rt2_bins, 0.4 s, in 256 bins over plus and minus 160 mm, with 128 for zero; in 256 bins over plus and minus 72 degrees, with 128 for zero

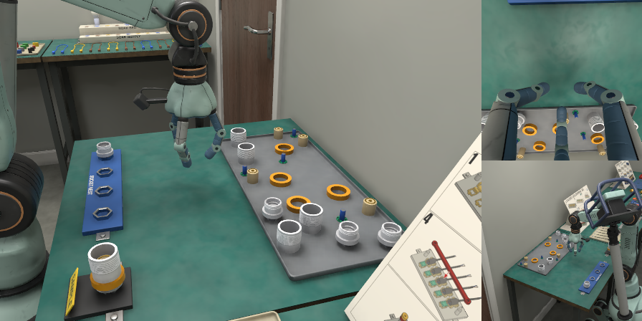R 331 14 92, -2 2 -100, 52 86 1, 45, tips 0 -30 146, 26 15 147, -27 15 147. Base. Camera 237 -691 444, 23 86 -46, 97 -26 0

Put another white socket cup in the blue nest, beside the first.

0 177 75 125 128 128 129 173 128 128 128 128 128 128 128 128 128 128 128 128
